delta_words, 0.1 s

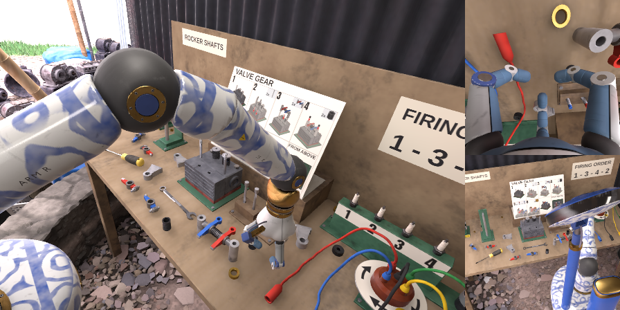R 134 553 415, 1 100 0, -13 0 99, 42, tips 0 -29 133, 25 15 133, -25 14 132. Base. Camera 609, 4 54 84, 100 -7 0

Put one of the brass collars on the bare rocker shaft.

R right 0 close 1t500500500i500500500m500500500
